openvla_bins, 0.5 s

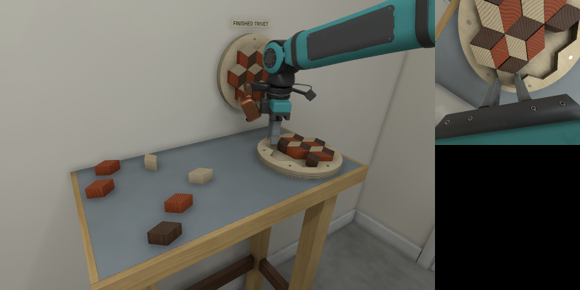R 162 -23 745, -2 90 44, 4 44 -90, 29. Camera 342, 2 -90 -44

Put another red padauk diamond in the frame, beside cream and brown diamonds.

128 124 126 128 128 128 102
